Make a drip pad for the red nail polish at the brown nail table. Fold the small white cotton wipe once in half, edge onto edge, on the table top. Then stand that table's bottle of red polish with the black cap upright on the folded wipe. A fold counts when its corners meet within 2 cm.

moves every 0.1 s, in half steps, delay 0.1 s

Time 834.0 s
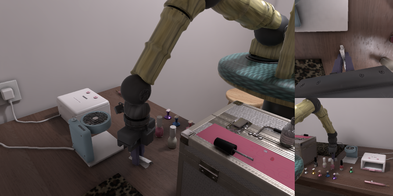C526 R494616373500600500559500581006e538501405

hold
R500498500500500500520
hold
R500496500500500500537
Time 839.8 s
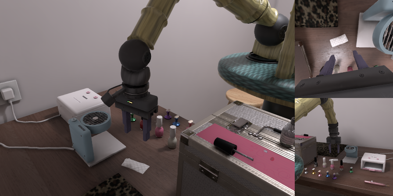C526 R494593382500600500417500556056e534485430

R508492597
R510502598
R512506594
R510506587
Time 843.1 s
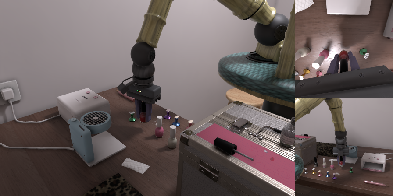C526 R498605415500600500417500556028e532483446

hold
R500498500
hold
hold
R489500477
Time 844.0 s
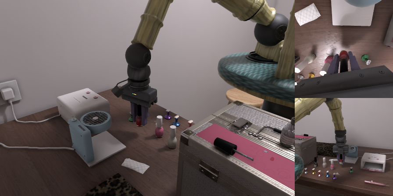C526 R493605403501600500418501557028e530489437

R495502389
R501502389
R503502394
R504502416499500502500
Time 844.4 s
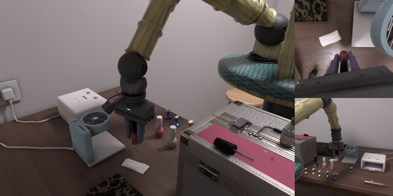C526 R492606379501600500417501556028e531496421

R503500441
R500500470
hold
hold
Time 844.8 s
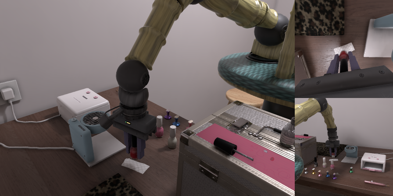C526 R492606368500600500418500557028e532500416

hold
hold
hold
R500512500
R500524500
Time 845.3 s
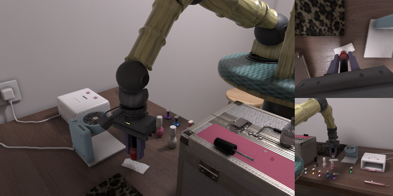C526 R492606368500600500418500557028e531500416

R500526500
R500522500
R500518500
R500514500
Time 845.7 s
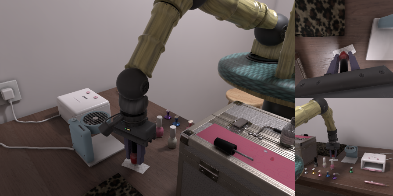C526 R492612368500600500418500557028e530504415

R502508501
hold
hold
hold
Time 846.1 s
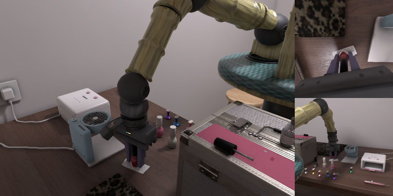C526 R492613368500600500418500557028e530504415

hold
R500500500500500500519
hold
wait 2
R500486500500500500504
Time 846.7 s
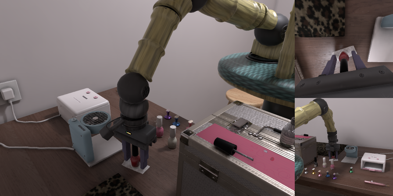C526 R492613368500600500418500557047e530504415

R500464500
R500438500500500500506
R500412500e513448522
R502398501500500500508
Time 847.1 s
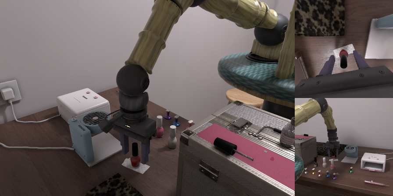C526 R492604368500600500418500557057e532496418

R502396501
R500410500501500498504
R500432500
R500460500
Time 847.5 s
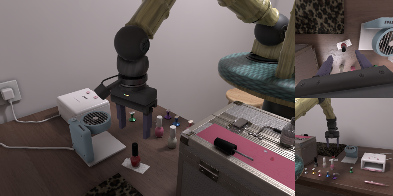C526 R492585368500600500418500557069e536488421

R500484500
hold
hold
hold
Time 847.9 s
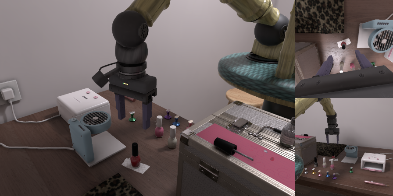C526 R492580368500600500417500556069e537485422

hold
hold
hold
hold
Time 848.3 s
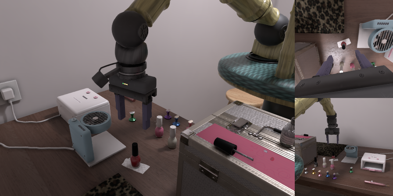C526 R492580368500600500417500556069e537485422

hold
hold
hold
hold
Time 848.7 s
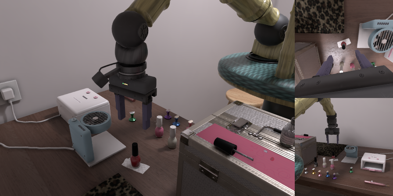C526 R492580368500600500417500556069e537485422

done
